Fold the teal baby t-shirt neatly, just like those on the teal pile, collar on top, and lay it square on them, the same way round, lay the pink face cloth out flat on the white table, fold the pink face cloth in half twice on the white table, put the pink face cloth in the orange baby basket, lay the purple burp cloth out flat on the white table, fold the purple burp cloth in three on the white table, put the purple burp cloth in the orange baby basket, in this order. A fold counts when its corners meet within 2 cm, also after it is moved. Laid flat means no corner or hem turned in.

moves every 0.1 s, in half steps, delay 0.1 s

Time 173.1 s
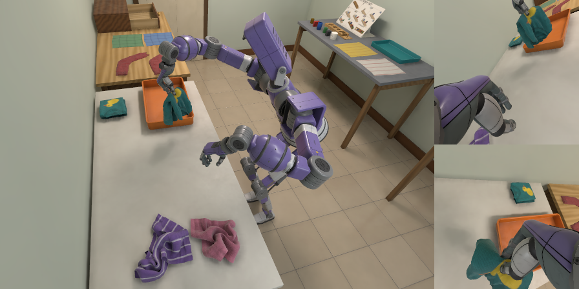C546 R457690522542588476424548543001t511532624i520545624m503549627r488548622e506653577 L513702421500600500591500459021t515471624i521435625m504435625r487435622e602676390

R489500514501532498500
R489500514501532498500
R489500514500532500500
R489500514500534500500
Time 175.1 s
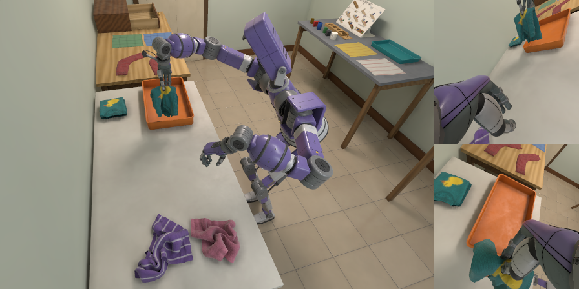C546 R445690533500587450499550587000t509532624i521544624m503550627r487548622e505653576 L513702421500600500591500459021t515471624i521435625m504435625r487435622e602676390

hold
hold
hold
hold
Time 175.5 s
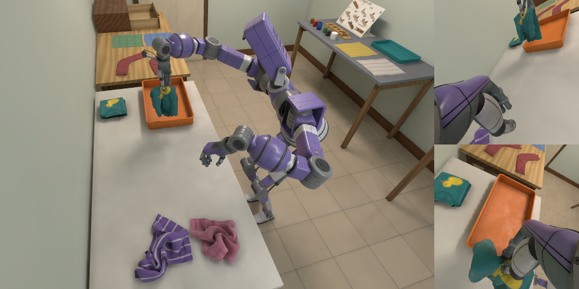C546 R445690533500587450499550587000t509532624i521544624m503550627r487548622e505653576 L513702421500600500591500459021t515471624i521435625m504435625r487435622e602676390

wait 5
B501497502
B503493504
B505489506
B506486508
B508483510
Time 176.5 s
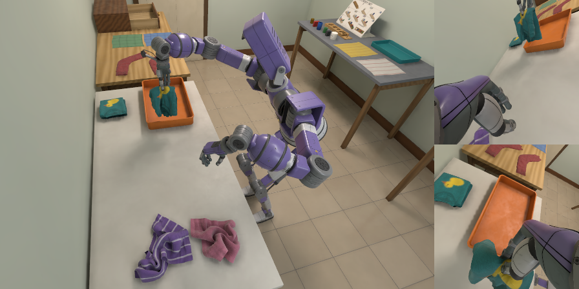C546 R443690534501587451498549587000t509532624i521544624m503550627r487548622e503653577 L512702422500600500592500460021t515471624i521435625m504435625r487435622e601676392

B509479512
B511475514
R499500502498500499500 B512472516
R499500502 B514470517
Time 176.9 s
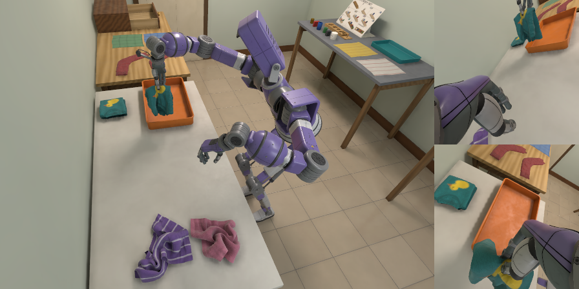C546 R437690535502587451495549587000t509532624i521544624m503550627r487548622e495653580 L510702426500600500593500463021t515471624i521435625m504435625r487435622e600676398

B515468519
B515466520
B516464521
B517463521
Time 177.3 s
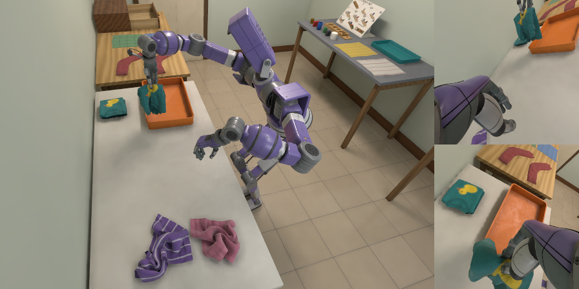C546 R427690536505587450491550586000t509532624i521544624m503550627r487548622e483653585 L505702431500600500595500468021t515471624i521435625m504435625r487435622e597676409

B518462522
B518460523
B518459524
B518460523
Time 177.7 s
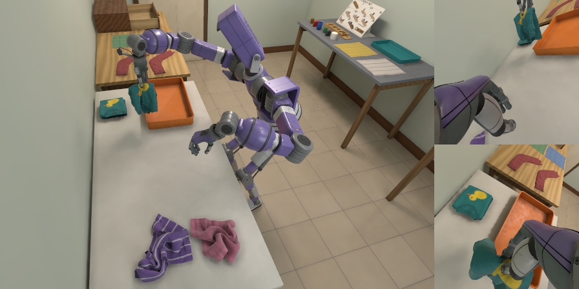C546 R415690537508587451485550585000t509532624i521544624m503550627r487548622e467653590 L499702438500600500597500475021t515471624i521435625m504435625r487435622e592676421

B519460523
B518461522
B517462522
B516464521
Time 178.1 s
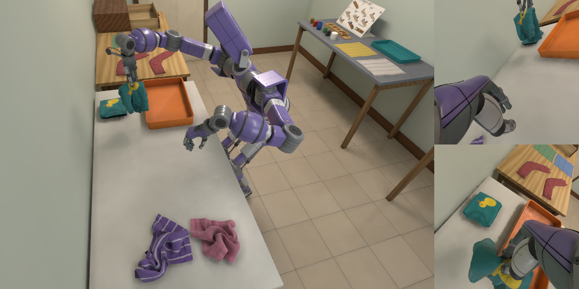C546 R401690538512587451480550584000t509532624i521544624m503550627r487548622e450653594 L493702444500600500598500481021t515471624i521435625m504435625r487435622e586676434

B516464521
B515467519
B515469518
B513472516
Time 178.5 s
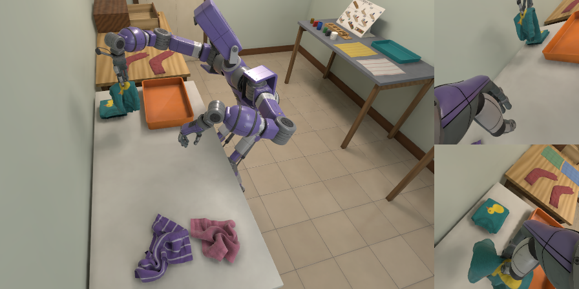C546 R390690538515587452475550583000t509532624i521544624m503550627r487548622e435653596 L487702450500600500599500487021t515471624i521435625m504435625r487435622e581676445

B512474515
B510477514
B509480512
B507483510
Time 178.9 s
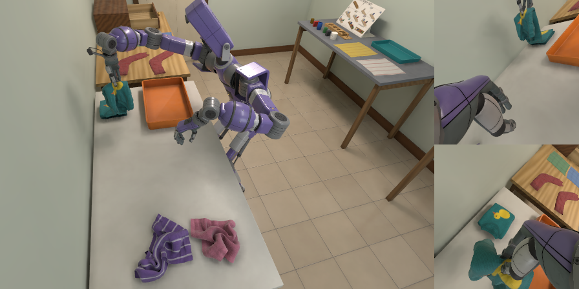C546 R381690537517587453471550582000t509532624i521544624m503550627r487548622e424653597 L482702453500600500600500492021t515471624i521435625m504435625r487435622e576676453

B506487507
B504491505
B502494503
hold
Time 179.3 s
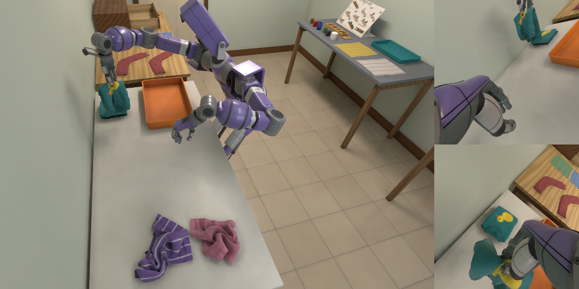C546 R377690537518587453469550581000t509532624i521544624m503550627r487548622e418653598 L479702455500600500600500494021t515471624i521435625m504435625r487435622e574676457

hold
hold
hold
hold
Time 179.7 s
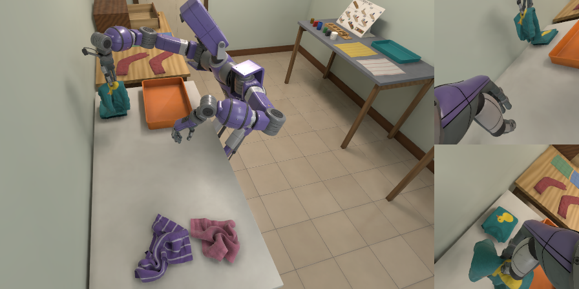C546 R377690537518587453469550581000t509532624i521544624m503550627r487548622e418653598 L479702455500600500600500494021t515471624i521435625m504435625r487435622e574676457

hold
hold
hold
hold
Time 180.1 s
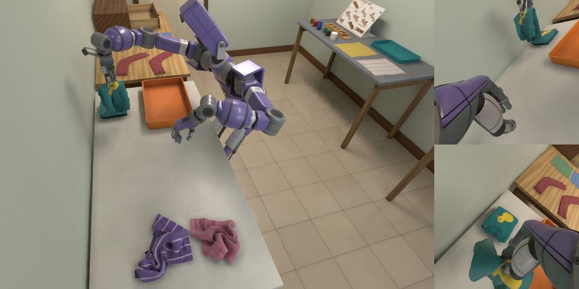C546 R377690537518587453469550581000t509532624i521544624m503550627r487548622e418653598 L479702455500600500600500494021t515471624i521435625m504435625r487435622e573676457

hold
hold
hold
hold
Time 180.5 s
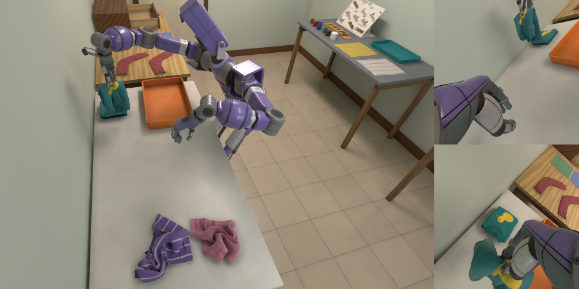C546 R377690537518587453469550581000t509532624i521544624m503550627r487548622e418653598 L479702455500600500600500494021t515471624i521435625m504435625r487435622e573676457

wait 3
R498504499
R494510498
R491518499
R489522498
R487526498
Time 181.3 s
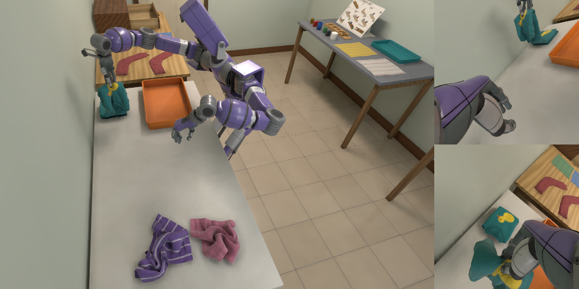C546 R376692536518587453469550581000t509532624i521544624m503550627r487548622e418654597 L479702455500600500600500494021t515471624i521435625m504435625r487435622e573676457

R484528499
R486528500500502500500
R486526500
R486526503
